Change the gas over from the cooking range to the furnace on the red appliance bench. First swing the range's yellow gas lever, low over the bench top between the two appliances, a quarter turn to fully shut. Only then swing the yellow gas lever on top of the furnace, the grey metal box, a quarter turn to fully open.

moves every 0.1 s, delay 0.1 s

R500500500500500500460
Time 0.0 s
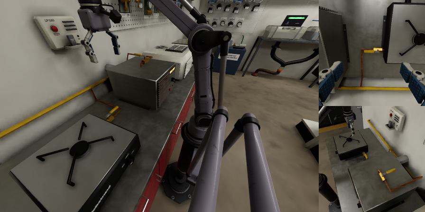C541 R454532361499600500458500409106

R498509502501500502460
R494523506502500504460
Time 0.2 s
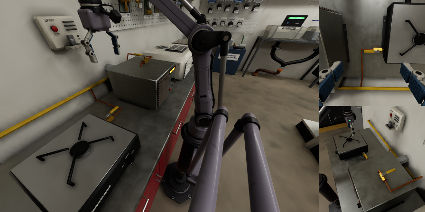C541 R453534361498600501458500409097

R491535509503500506460
R490543511503500507460
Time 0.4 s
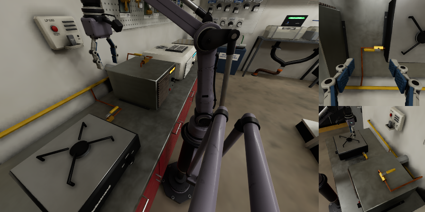C541 R451541363494600503458500409065

R489547512504500508460
R489549512504500509460
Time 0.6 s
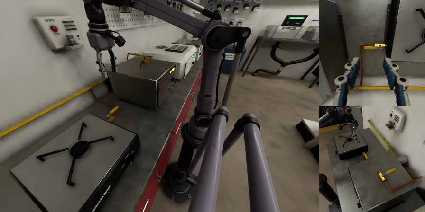C541 R449552366488599506458500409026

R490549510504501509474
R491548509504501509500
